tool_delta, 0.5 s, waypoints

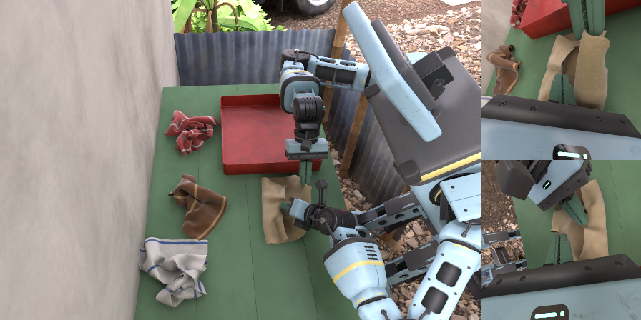R 186 872 727, 2 89 -46, -100 -1 -6, 2. L 133 937 683, -49 58 65, 79 62 5, 2. Base. Camera 974, 0 73 68, 100 0 0

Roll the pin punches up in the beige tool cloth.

R510527482500501500498 L498491502489500492499 B500500500
